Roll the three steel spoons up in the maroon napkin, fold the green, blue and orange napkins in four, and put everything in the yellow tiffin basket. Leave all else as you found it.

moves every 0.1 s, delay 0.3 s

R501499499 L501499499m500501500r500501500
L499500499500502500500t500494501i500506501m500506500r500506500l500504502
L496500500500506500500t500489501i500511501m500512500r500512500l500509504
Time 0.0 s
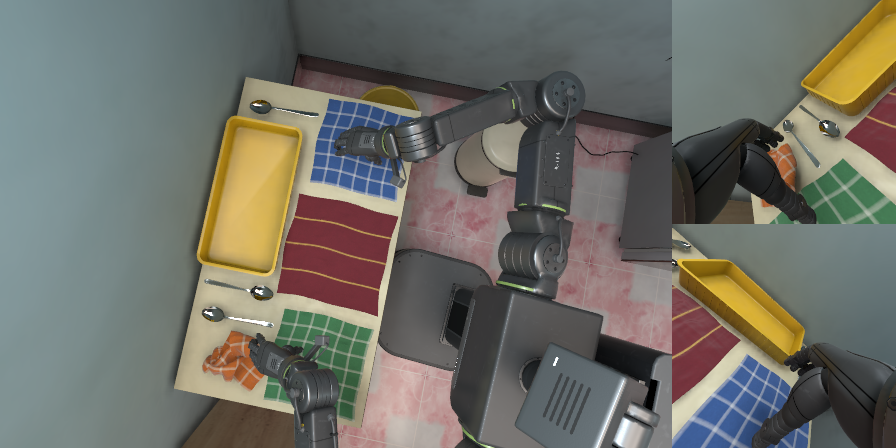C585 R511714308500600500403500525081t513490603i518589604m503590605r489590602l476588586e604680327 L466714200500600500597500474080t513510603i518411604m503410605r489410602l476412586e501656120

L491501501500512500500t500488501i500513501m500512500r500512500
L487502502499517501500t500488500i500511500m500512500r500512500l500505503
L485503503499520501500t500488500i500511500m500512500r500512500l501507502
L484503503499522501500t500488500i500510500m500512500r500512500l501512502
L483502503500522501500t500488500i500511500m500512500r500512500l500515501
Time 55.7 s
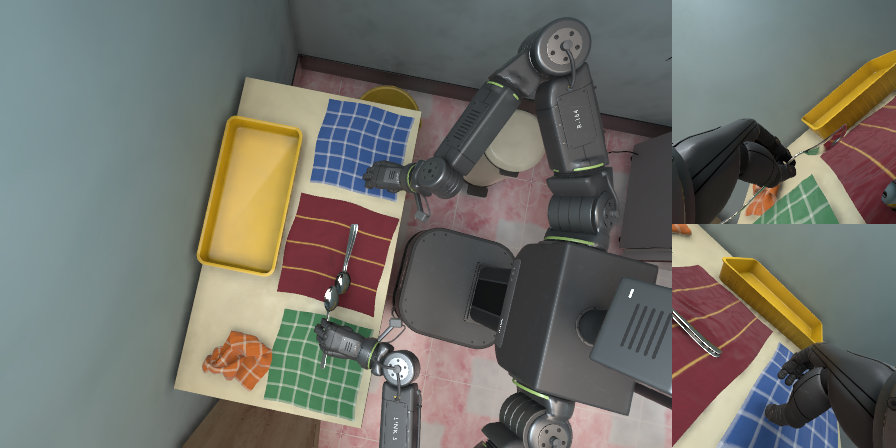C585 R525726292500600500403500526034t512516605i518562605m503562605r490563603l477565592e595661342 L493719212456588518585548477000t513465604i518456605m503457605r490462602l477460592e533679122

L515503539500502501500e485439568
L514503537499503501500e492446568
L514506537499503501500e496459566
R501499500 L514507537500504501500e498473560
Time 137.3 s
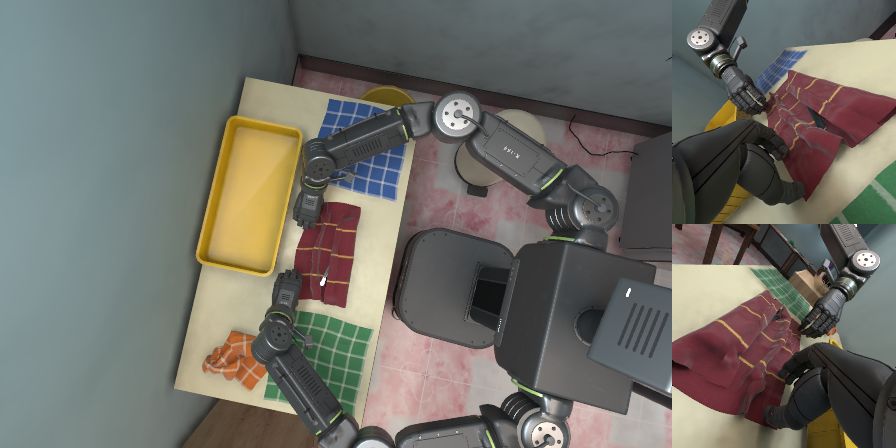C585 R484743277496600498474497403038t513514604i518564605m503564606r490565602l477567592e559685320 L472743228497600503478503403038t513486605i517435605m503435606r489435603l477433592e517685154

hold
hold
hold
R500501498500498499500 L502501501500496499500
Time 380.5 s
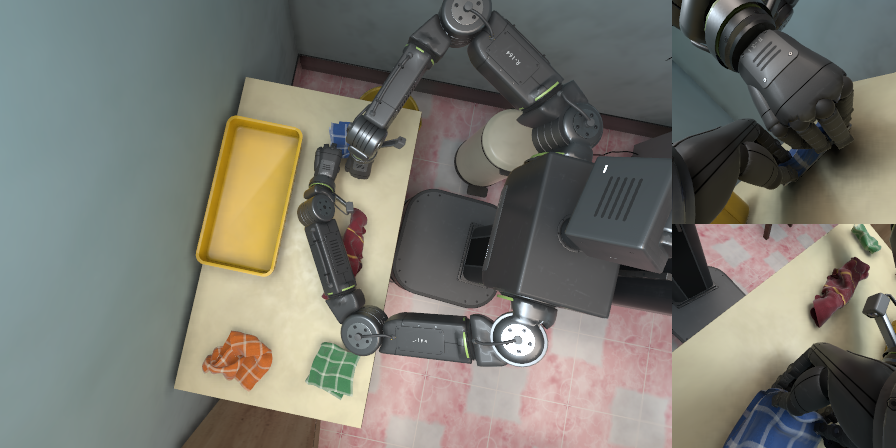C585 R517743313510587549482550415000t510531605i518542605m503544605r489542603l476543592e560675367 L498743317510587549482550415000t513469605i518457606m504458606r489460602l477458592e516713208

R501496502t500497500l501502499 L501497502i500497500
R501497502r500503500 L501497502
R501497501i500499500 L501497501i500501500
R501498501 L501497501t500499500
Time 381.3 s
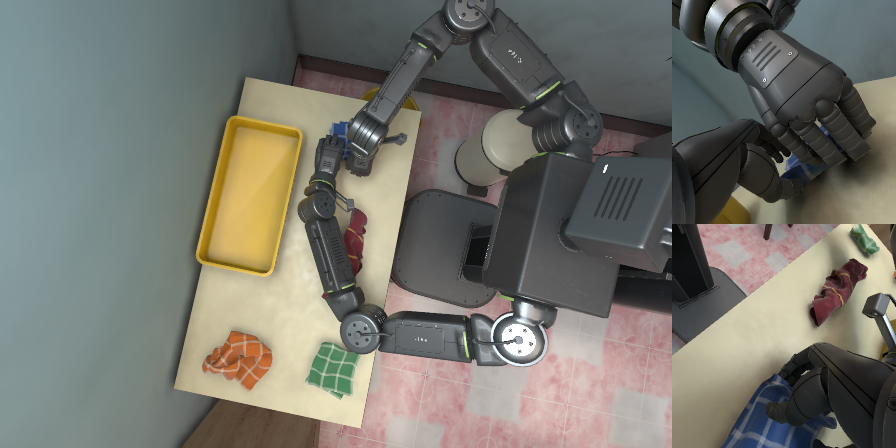C585 R518741315510587549482550415029t513519604i518560606m504560605r489560602l477562592e561674368 L498741319510587549482550415029t513482605i518440605m503440605r489440602l477438592e515712209

R500499497 L501499497
R500498494 L500498494
R499497490 L499497490
R498496487e492495491 L498496487e499496491
R497495486 L498496486
R497494486 L497495486499500500500
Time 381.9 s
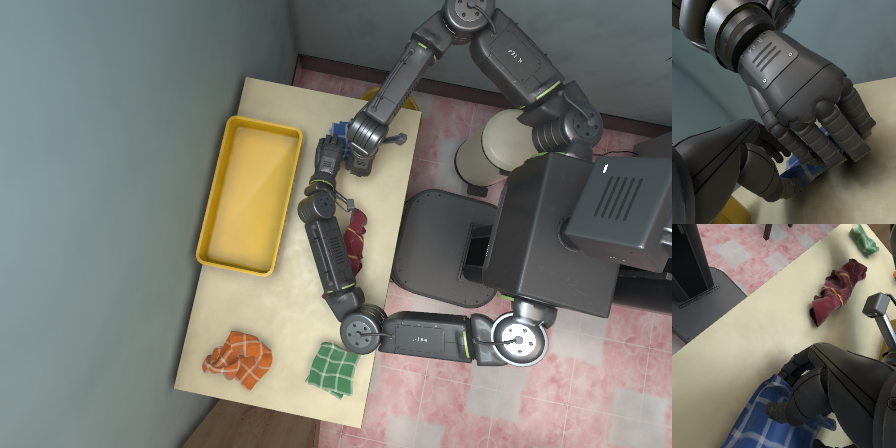C585 R517741314510587549482550415028t513519604i518559606m504560605r489560602l477562592e561674368 L498741318510587549482550415028t513481605i518440605m503440605r489440602l477438592e515712209

R497493487499500501500 L497493486498500500500
R497492487498500501500 L498491487497500501500
R498491488496500501500 L498490488497500501500
R498490489496500501500 L498489489496500501500
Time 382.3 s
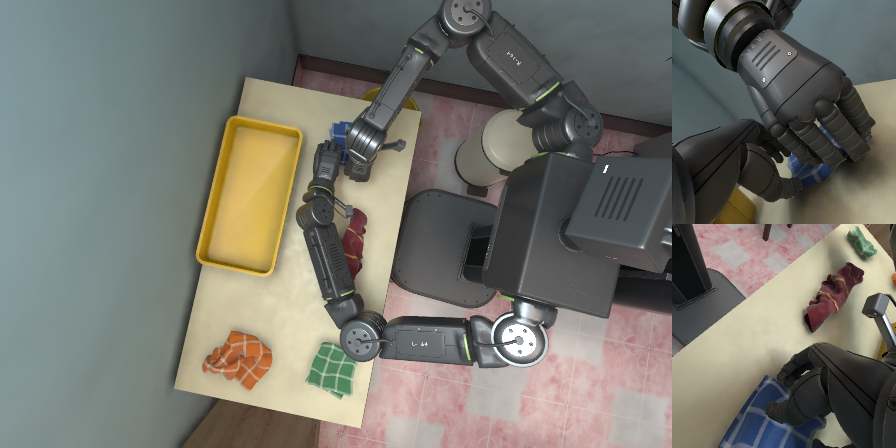C585 R516740310510587549482550415028t513519604i518559606m504560605r489560602l477562592e558672365 L497740314510587549483550415028t513481605i518440605m503440605r489440602l477438592e515711205

R499488491495500501500 L498488491495500501500
R499487493494500501500 L499487492494500501500
R500486494494500502500 L499486494494500501500
R500485495493500502500 L500485495494500501500m500501500
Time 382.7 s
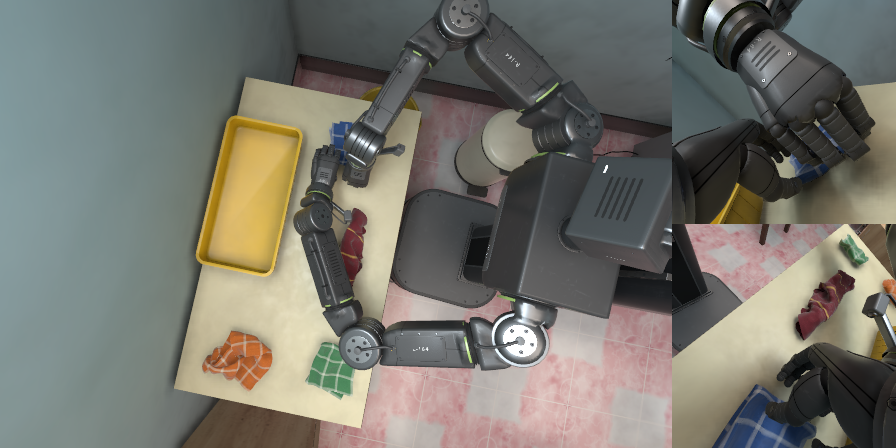C585 R515737306510588546482547414028t513519604i518559606m504560605r489560602l477562592e557672364 L496737310509588546482547414028t513481605i518440605m503440605r489440602l477438592e514708202

R500485496493500502500 L500484496493500502500
R500485497493500501500 L500484497493500502500
R500486498494500501500 L500485498494500502500
R500487498495500501500 L500487498495501501500
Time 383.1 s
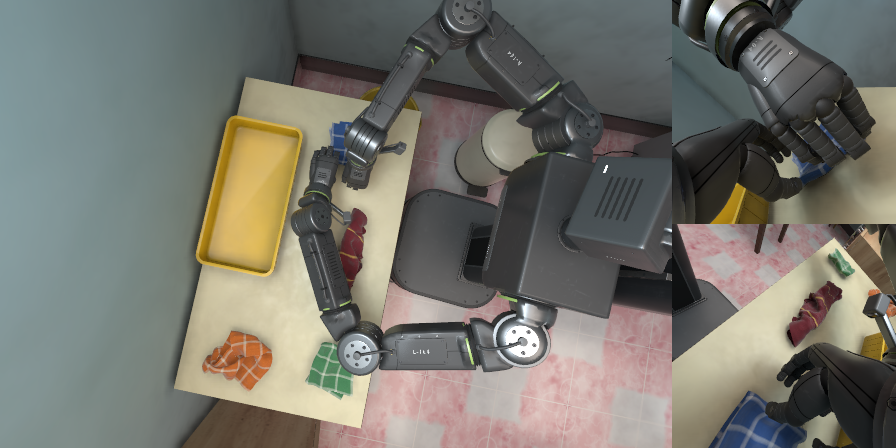C585 R515733304508591540481541411028t513519604i518559606m504560605r489560602l477562592e558671365 L495733308508591540482541411028t513481605i518440605m503440605r489440602l477438592e513703201

R500490498496500501500 L501490498496501501500
R500492498497500501500 L501492498496500501500
hold
R501498499499500500500 L501497499499500500500
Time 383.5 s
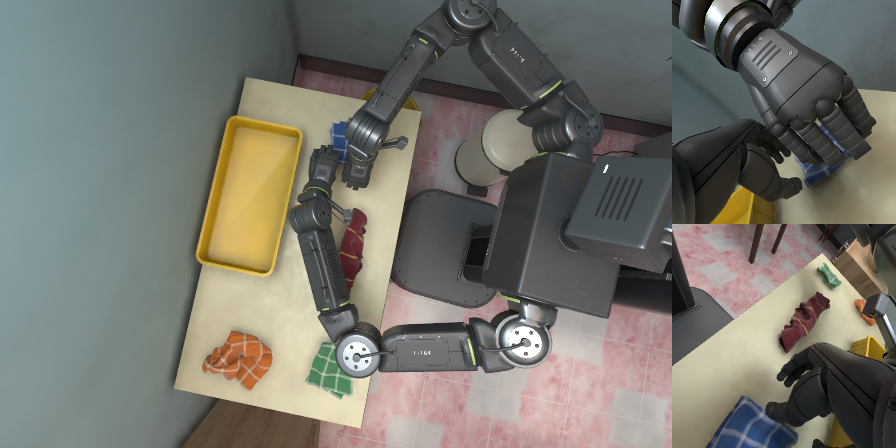C585 R514728303507594533481534408028t513519604i518559606m504560605r489560602l477562592e560671367 L495728307507594534481534408027t513481605i518440605m503441605r489440602l477438592e511697202

hold
hold
hold
R502498500498503501500t500498500i500503500m500503500r500503500l500503500 L501498496499497500500t500503500i500498500m500497500r500497500l500498500e499493497
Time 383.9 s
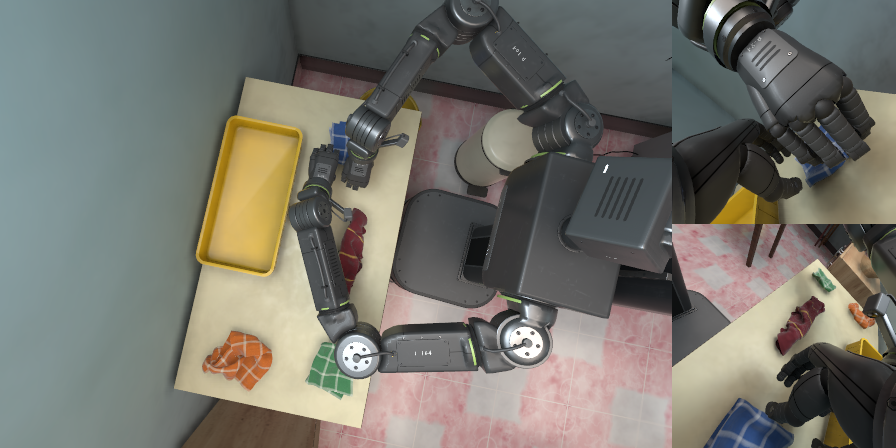C585 R514727302506595531481531407028t513519604i518559606m504560605r489560602l477562592e561671368 L495727306506595530481531407027t513481605i518440605m503441605r489440602l477438592e511695202

R502496500496507501500t500492500i500508500m500508500r500508500l500508500 L501496492499494500500t500506500i500494500m500494500r500494500l500494500
R503494500493512502500t500490500i500511500m500510500r500510500l500510500e511500510 L500494486498490500500
R504492500491516503500l500507500e514499512 L500492481497487501500
R503492500490519504500l500504500e517498514 L500491478497485500500
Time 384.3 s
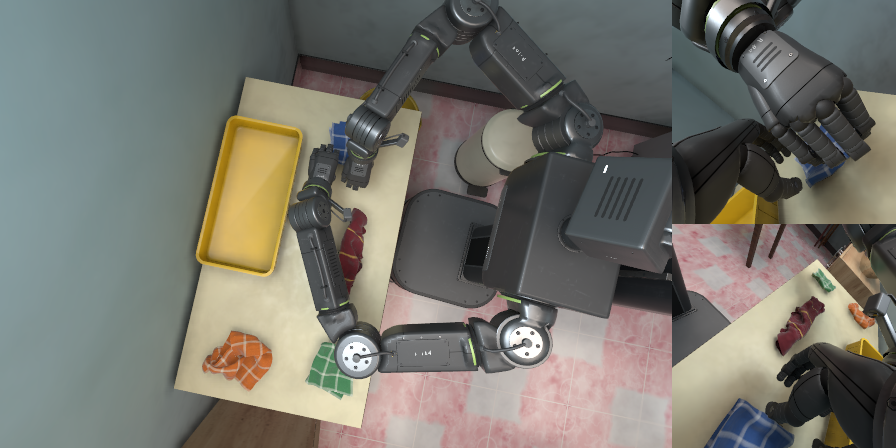C585 R514727302506595530480531407029t513518604i518560606m504561605r489561602l477562592e561671368 L495727306506595530481531407028t513481605i518440605m503440605r489439602l477438592e511695202

R503493499490520504500t500498500l500501500 L499491477497484500500
R501494497490520505500 L499491476497484500500
R499495496491520505500 L499492476497484500500
R497496494491520506500 L500492475497484499500
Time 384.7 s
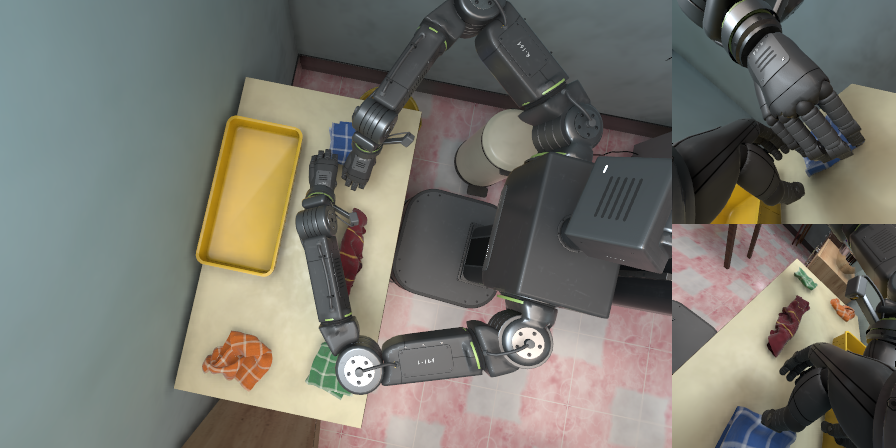C585 R515725302508598521465522409049t513509604i518571606m504570605r489570602l477572592e565671372 L495725301502596528493528404039t513486605i518434605m503435605r489434602l477432592e511689195

R496497493492520506500 L500493474497484498500
R495498492492520506500 L501494473498484498500
R495499491493520506500 L501495472499484498500
R494500490493520507500 L502496471500484498500
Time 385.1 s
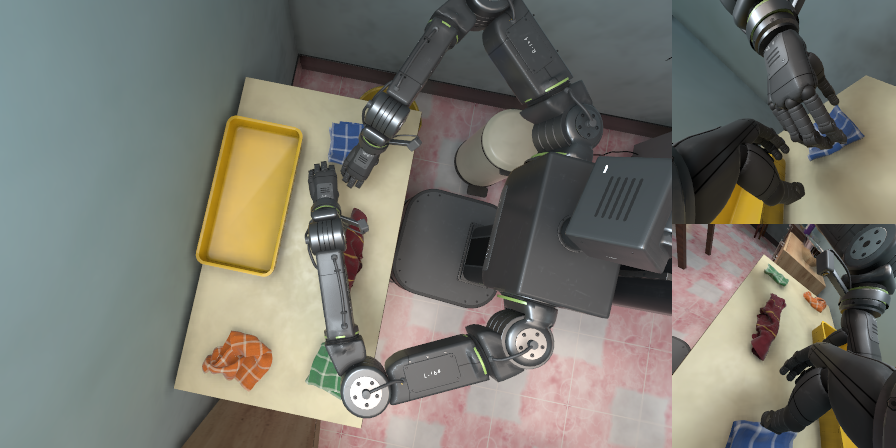C585 R515723301506599509444510418050t513508605i518571606m504570605r489571602l477573592e570671375 L494722293497597525511525404039t513487605i518434605m503435605r489434602l477432592e513683187

R493500489494520507500 L502497470500484497500e512494476
R492500488494520508500 L502498470501484497500
R492501488495520508500e491504495 L502499469501485497500
R492501487495521509500e488506493 L502499468502485497500
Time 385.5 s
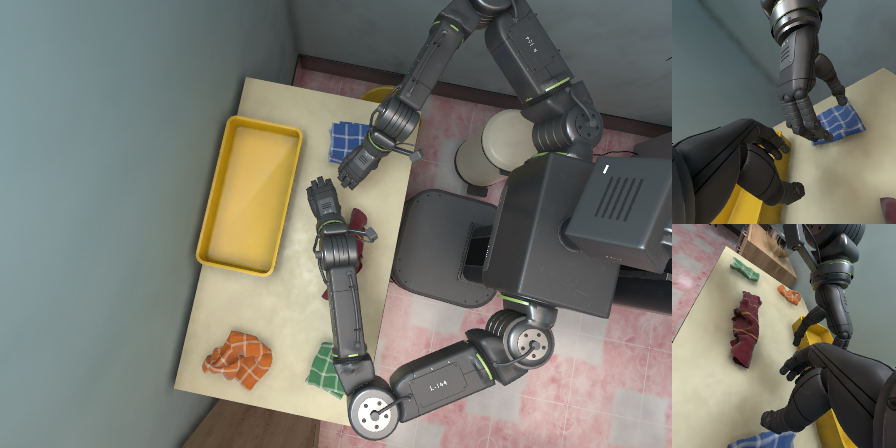C585 R512723298500600500426500432050t513508605i518571606m504570605r489571602l477573592e571671376 L494720284495597523529523407039t513487605i518434605m503435605r489434602l477432592e517680179

R492501487495521509500 L503500467502485497500
R492501486496521509500 L503500467502484497500
R491501487496521509500 L503500467502484497500
R491501487497521509500 L503500467503484498500
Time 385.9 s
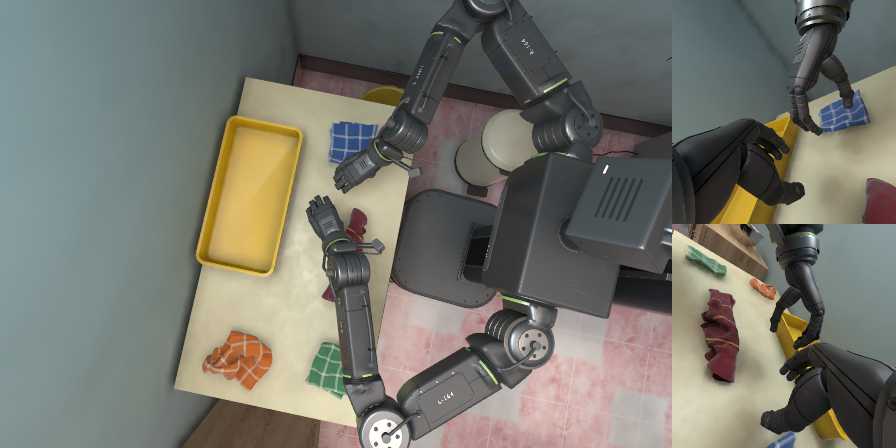C585 R510723294492600496415491448050t513508605i518571606m504570605r489571602l477573592e568673374 L494720275494597523543523413039t513487605i518434605m503435605r489434602l477432592e522680170

R491501487497521509500e476510478 L503500467503485498500
R491501486498520510500e474503474 L503501467503485498500
R492501486499520510500e473495470 L503501467503485498500
R493501487500518509500e474487467 L503501470503486498500
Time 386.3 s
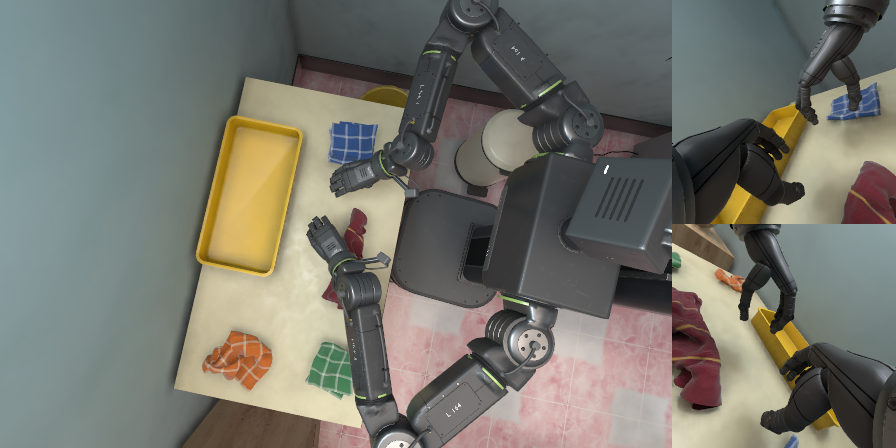C585 R506724290480598494406479473050t513508605i518571606m504570605r489571602l477573592e562677370 L495720263493597525561524424039t513487605i518434605m503435605r489434602l477432592e528681161

R494501489500516508500e477474465 L503500473503488499500
R495500491500513506500e482464465 L503500479502491499500
R496500494500510505500e487461468 L502500485502493499500
Re493471477 L502500491
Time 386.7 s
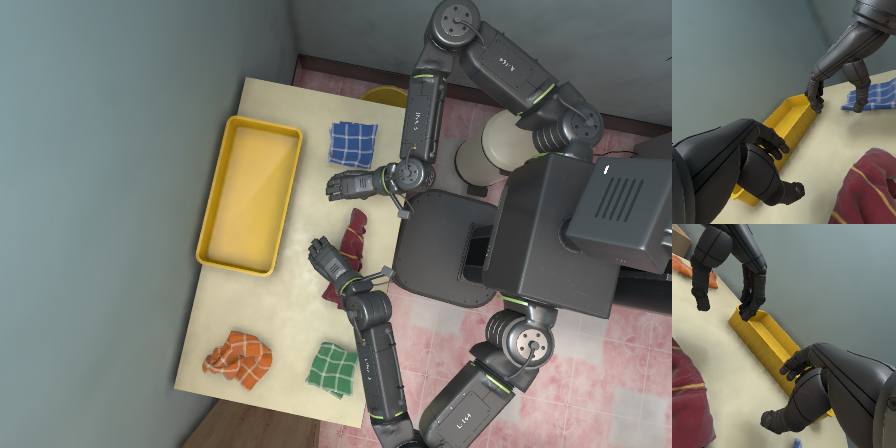C585 R502724285469595499405469495050t513508605i518571606m504570605r489571602l477573592e554676361 L495721253491596527573525437039t513487605i518434605m503435605r489434602l477432592e536683153

hold
L501499499500499500500
R501500501500501500500 L501499501
hold
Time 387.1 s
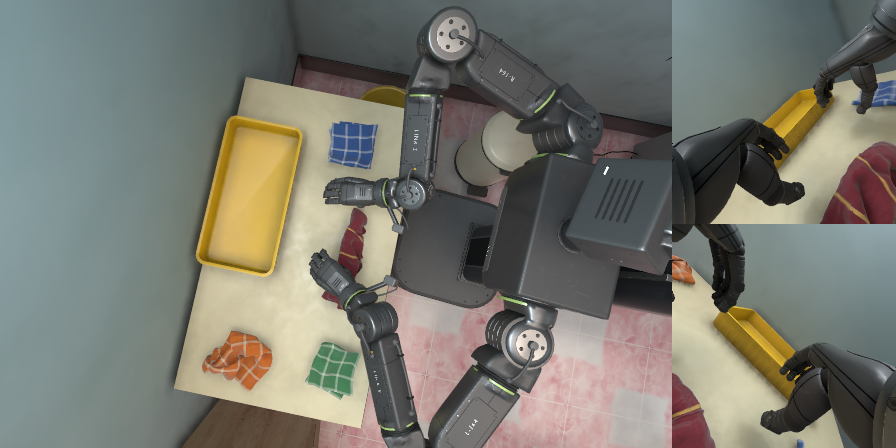C585 R500725283463593503407463507050t513508605i518571606m504570605r489571602l477573592e549665351 L496721247489595529579526444039t513487605i518434605m503435605r489434602l477432592e542683149

hold
hold
hold
hold
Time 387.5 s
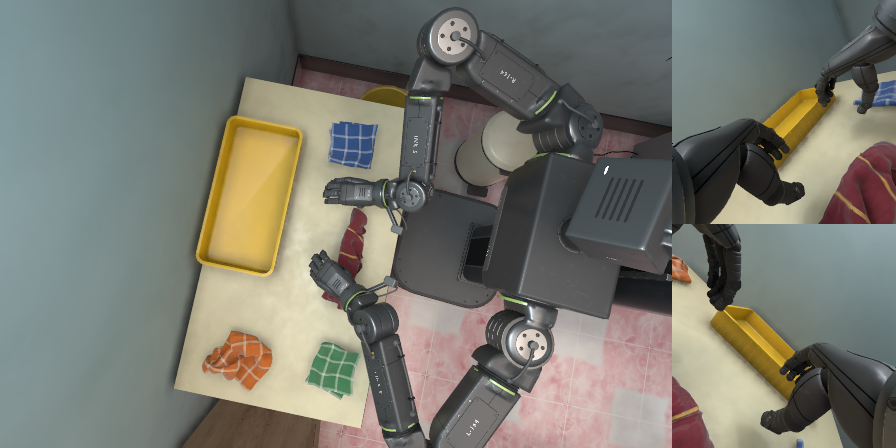C585 R500725283463593503408463508050t513508605i518571606m504570605r489571602l477573592e549664349 L496721246489595529579526445039t513487605i518434605m503435605r489434602l477432592e542683148

R502499502 L502499502
hold
hold
hold
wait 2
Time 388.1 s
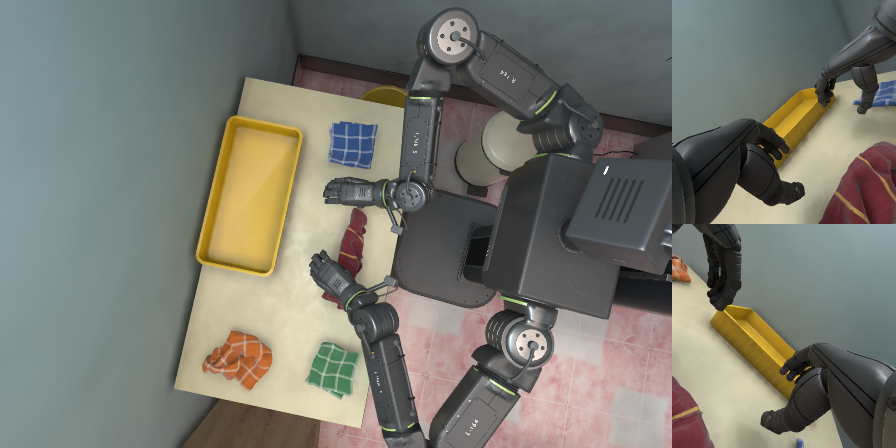C585 R500725283463593503408463508050t513508605i518571606m504570605r489571602l477573592e549664349 L496721247489595529579526445039t513487605i518434605m503435605r489434602l477432592e542683149

B500504500
B501512500
B502522500
L500500498500500500500 B503531500
B503539500
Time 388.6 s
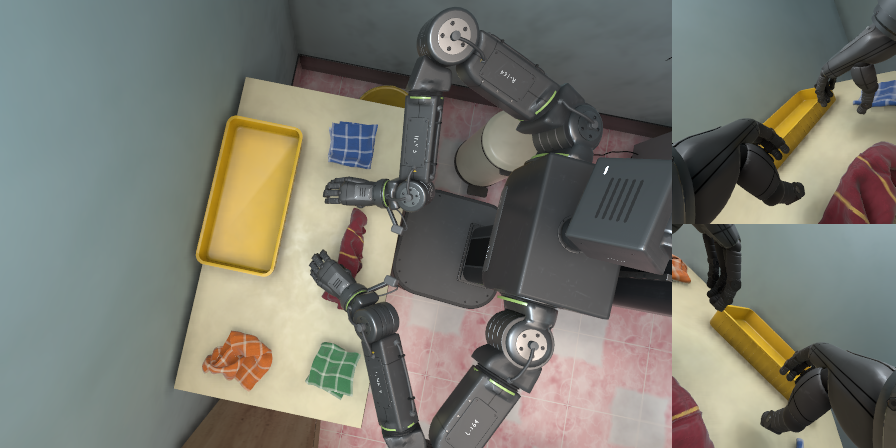C585 R500725283463593503408463508050t513508605i518571606m504570605r489571602l477573592e549664349 L496721246489595529579526445039t513487605i518434605m503435605r489434602l477432592e542683148

L500500498 B503546500
B504553500
B505558500
B505563500
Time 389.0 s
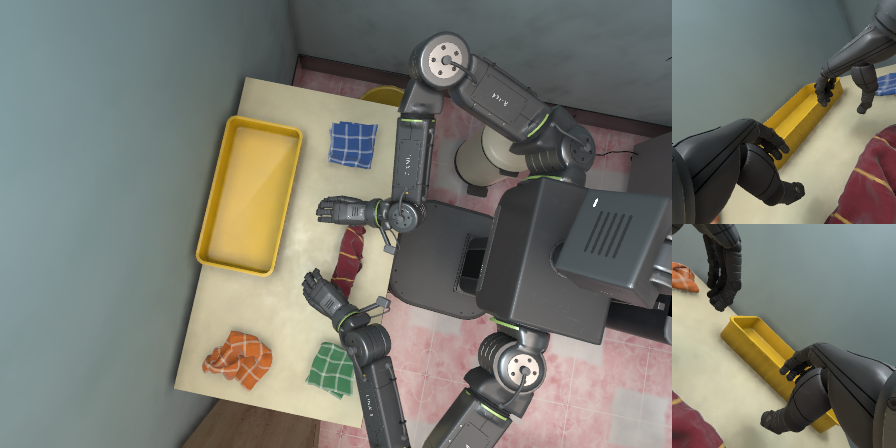C585 R496725270463593503408463508050t513508605i518571606m504570605r489571602l477573592e545664338 L491721233489595529579526445039t513487605i518434605m503435605r489434602l477432592e537683137

B505566500
B505569500
B506570500
B506569500
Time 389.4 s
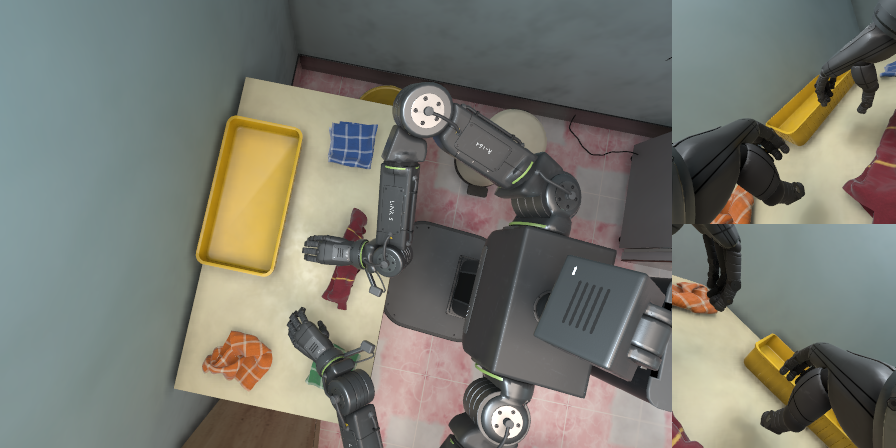C585 R487725247463593503408463508050t513508605i518571606m504570605r489571602l477573592e537664316 L483721210489595529579526445039t513487605i518434605m503435605r489434602l477432592e529683115

B505568500
B505565500
B505561500
B505556500
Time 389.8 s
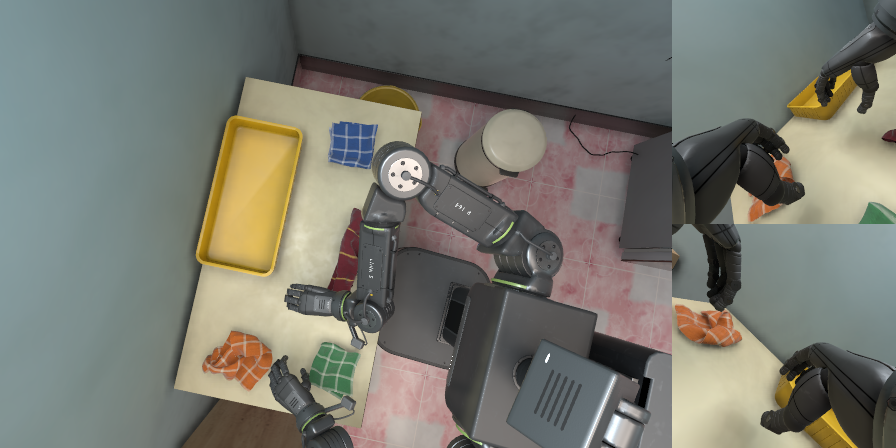C585 R477725219463593504408463508050t513508605i518571606m504570605r489571602l477573592e527664289 L473721183489595529579526445039t513487605i518434605m503435605r489434602l477432592e520683088

B504550500
B503543500
B503535500
B502527500
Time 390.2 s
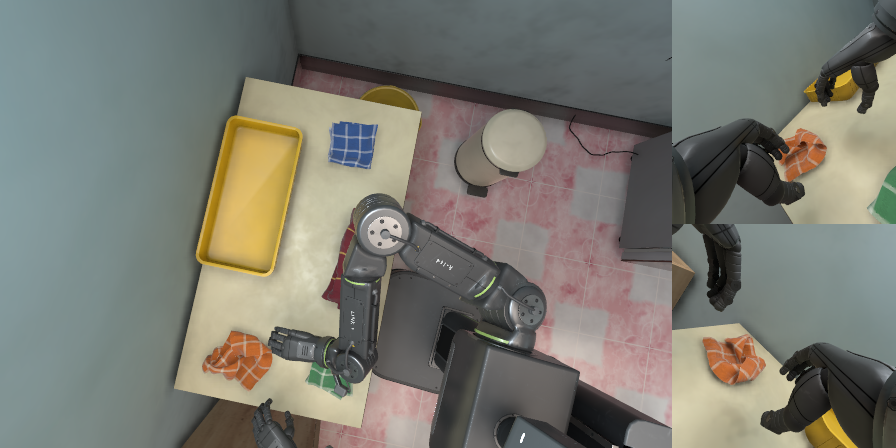C585 R470725198463593504408463508050t513508605i518571606m504570605r489571602l477573592e519664265 L465721162489595529579526445039t513487605i518434605m503435605r489434602l477432592e511683064

B501519500
B501509500
hold
hold
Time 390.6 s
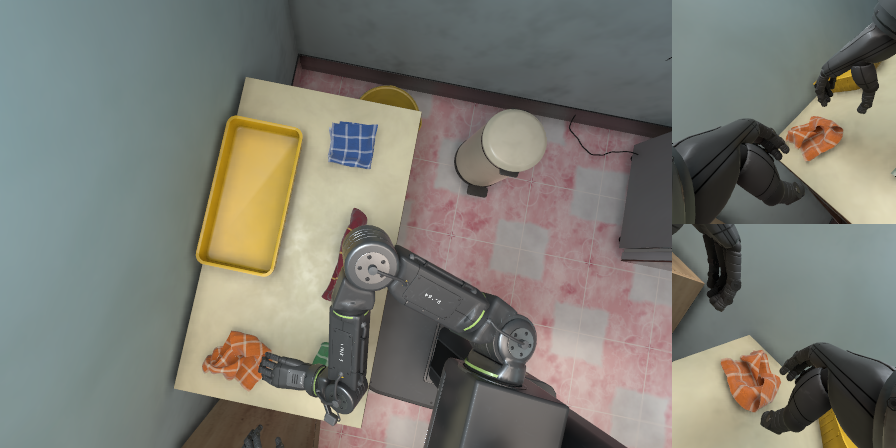C585 R465725183463593504408463508050t513508605i518571606m504570605r489571602l477573592e514664251 L460721146489595529579526445039t513487605i518434605m503435605r489434602l477432592e506683050

hold
hold
hold
hold
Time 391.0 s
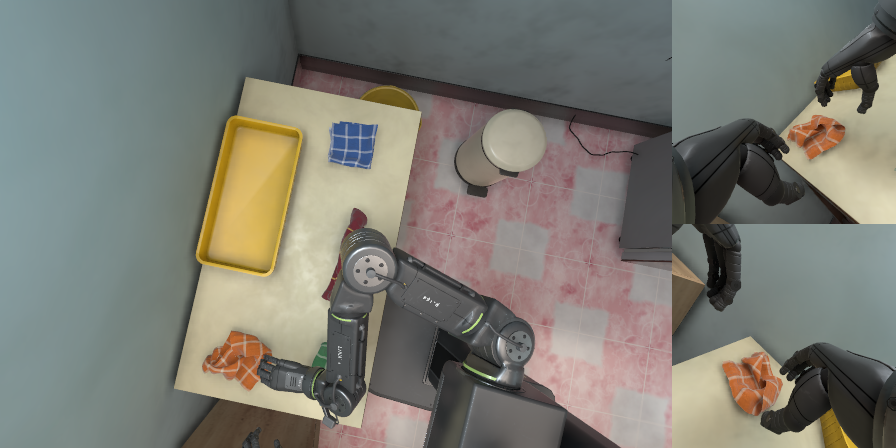C585 R464725182463593503408463508050t513508605i518571606m504570605r489571602l477573592e513664248 L459721146489595529579526445039t513487605i518434605m503435605r489434602l477432592e505683048

hold
R503499505499499500500e504496506 L498500505501503502500t500498500i500501500m500501500r500501500
R505498508497498499500e508492509 L494502509502507504500t500496500i500502500r500503500l500503500
R508497514496497498500e514487516 L489503515503511507500t501489498i500505499m500502499
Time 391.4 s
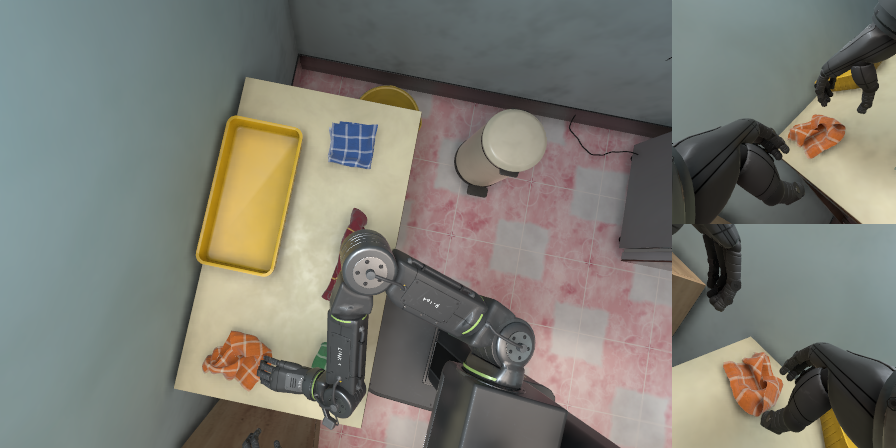C585 R464725182463593503408463508050t513508605i518571606m504570605r489571602l477573592e513664248 L459721145489595529579526445039t513487605i518434605m503435605r489434602l477432592e505683047

R510497518494496497500e519490522 L486504520504514509500t500498500i500501500m500501500
R511497521494495497500e523494529 L484505523505516510500t500502500i500501500m500501500
R512497522493495496500 L483506523506517511500
R512497522493495496500e528507535 L483506524507518511500
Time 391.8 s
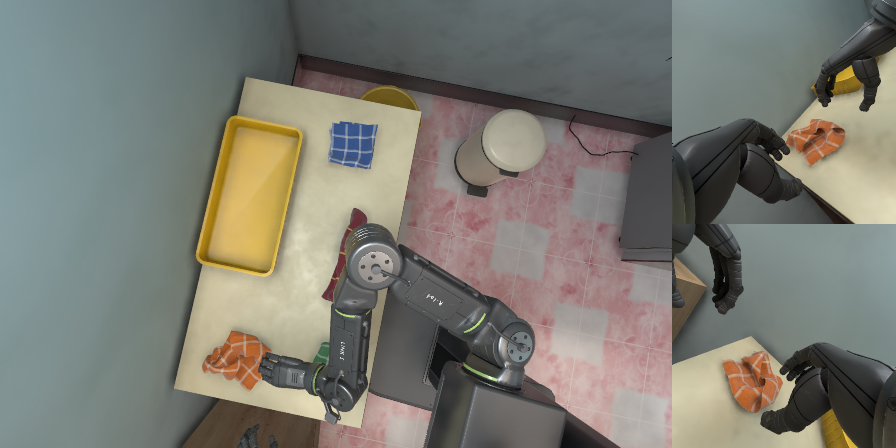C585 R465724184464593500407464507050t513508605i518571606m504570605r489571602l477573592e515662251 L457721148487594532573531439030t513480604i518438605m503436605r489437602l477435592e504684048

R512497522493495496500 L484507524507518510500
R511497522493495497500 L484507524508518510500
R511497522493495497500 L486508526509517509500
R510497522492495496500 L486508526510516509500
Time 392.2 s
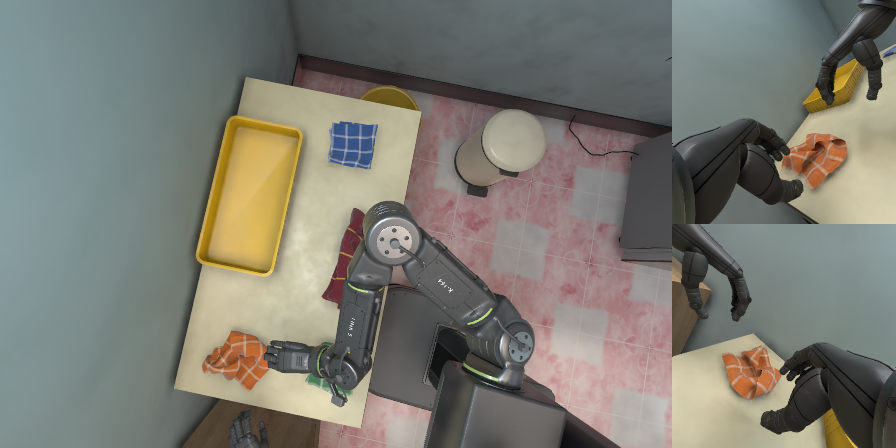C585 R469724191468594491405468504050t513508605i518571606m504570605r489571602l477573592e522661261 L451724156483590541556542429034t513484604i518437605m503437605r489437602l477435592e499685052

R511497522492495496500 L485509525510515509500e469454542
R510498523491496496500 L484509522510514509500e471462543
R510498523491496496500 L487511521509515508500e475484540
R509499523490497496500 L491513523509515507500e478504536
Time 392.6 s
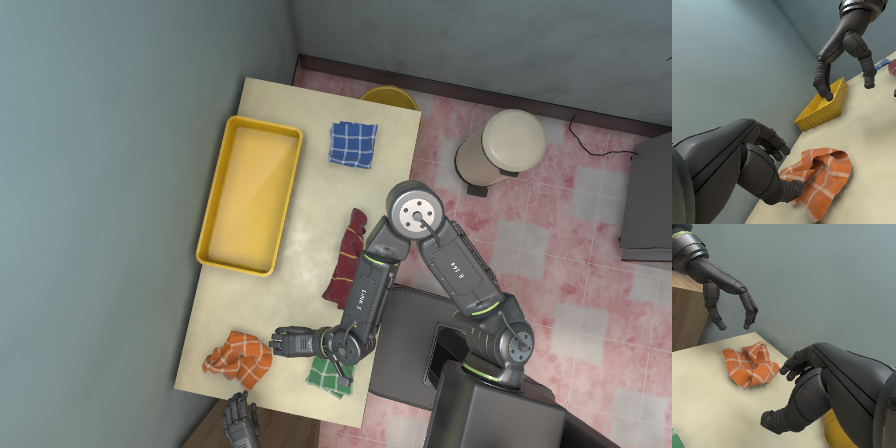C585 R472723197473594482404472501050t513508605i518571606m504570605r489571602l477573592e533663271 L447727165485584553537554424034t513484604i518438605m503437605r489437602l477435592e492683059

R509499522489497495500 L493515524509514506500e481519531
R508500523488497495500 L494516525509512505500e483525530
R508500523487497495500 L495517524508510503500e486529526
R507500520488498497500 L497517521506507502500
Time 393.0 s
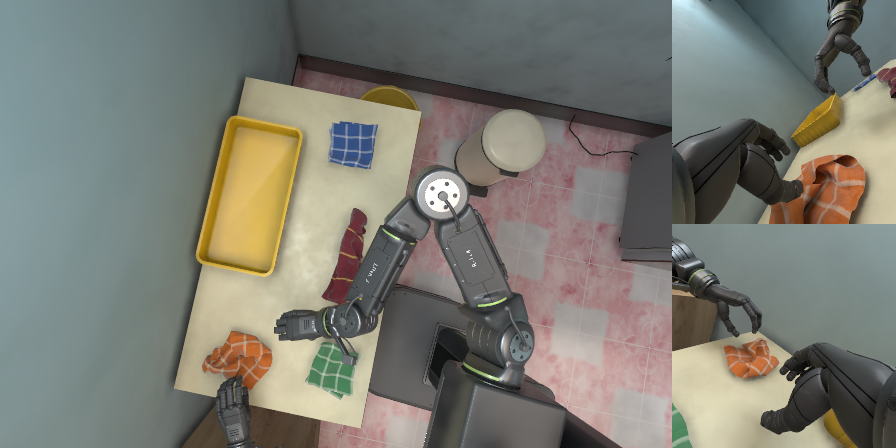C585 R475722205478593471403477500050t513508605i518571606m504570605r489571602l477573592e544665279 L442730173487576564519565426034t513484604i518438605m503437605r489437602l477435592e484674072

R506499515488498498500 L498516518503504501500
R504500510491499499500 L499514513
R502499506493499500500 L500510509
R501500503496499500500 L500507505
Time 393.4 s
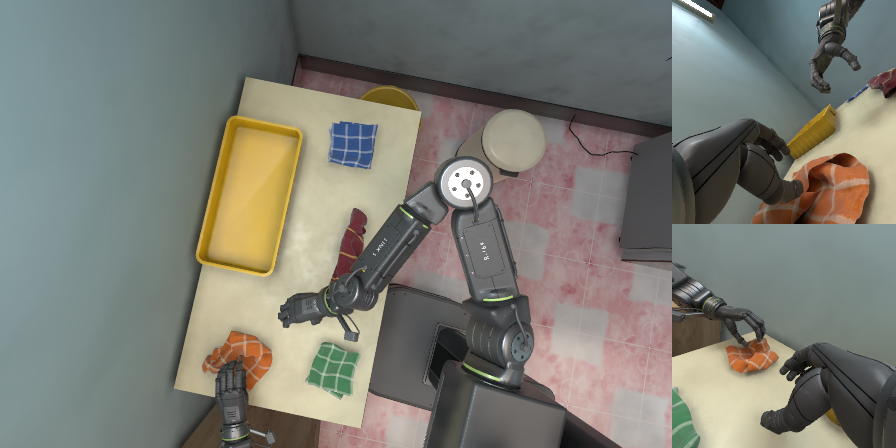C585 R478723211484589457402482500050t513508605i518571606m504570605r489571602l477573592e556668284 L440735181492570571508571430034t513484604i518438605m503437605r489437602l477435592e479682081

hold
R501499500
hold
hold
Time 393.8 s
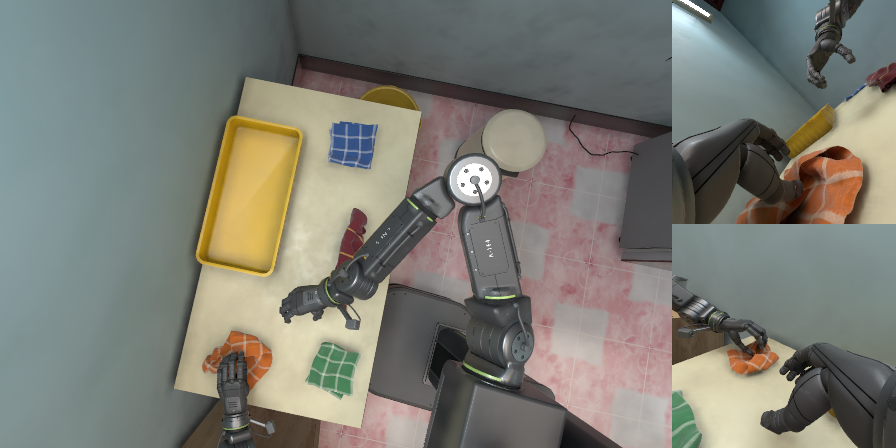C585 R478722213485585450402482500050t513508605i518571606m504570605r489571602l477573592e561670285 L440739184492570571508572431034t513484604i518438605m503437605r489437602l477435592e477686085

hold
hold
R501500499
R501500498 L501499498
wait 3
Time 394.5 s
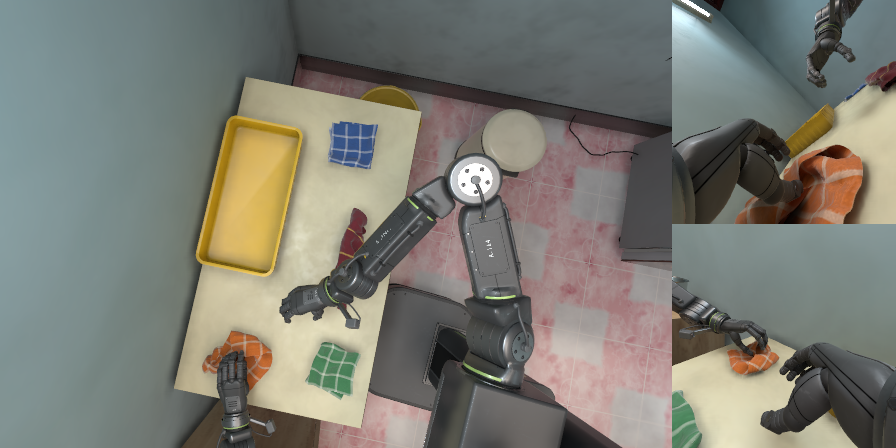C585 R478722213485585450402482500050t513508605i518571606m504570605r489571602l477573592e561669285 L439739184492570571508572431034t513484604i518438605m503437605r489437602l477435592e477686085

R500499499
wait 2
L501500501
L502501502
L503502504
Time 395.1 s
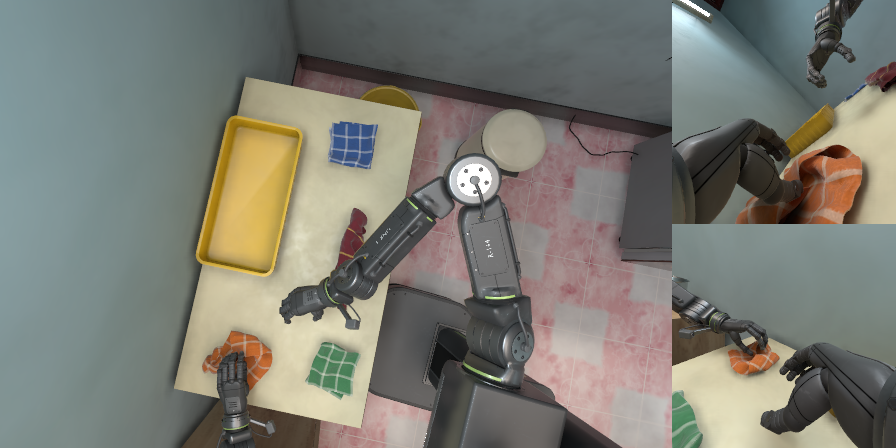C585 R478722213485585450402482500050t513508605i518571606m504570605r489571602l477573592e560670285 L439739184492570571508572431034t513484604i518438605m503437605r489437602l477435592e477686085

L503502505
L503502506
L502502507
L502502508
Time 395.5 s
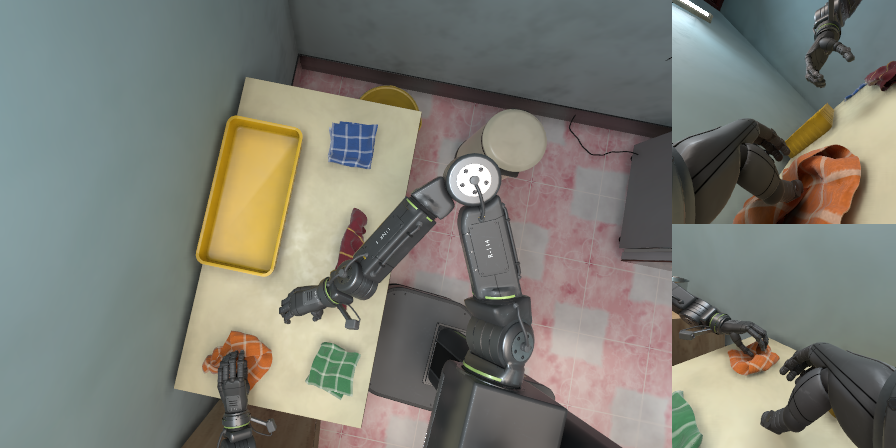C585 R478722213485585450402482500050t513508605i518571606m504570605r489571602l477573592e560670285 L440739185492570571508572431034t513484604i518438605m503437605r489437602l477435592e477686085

L501502508
L500501508
L500500507
L500500507
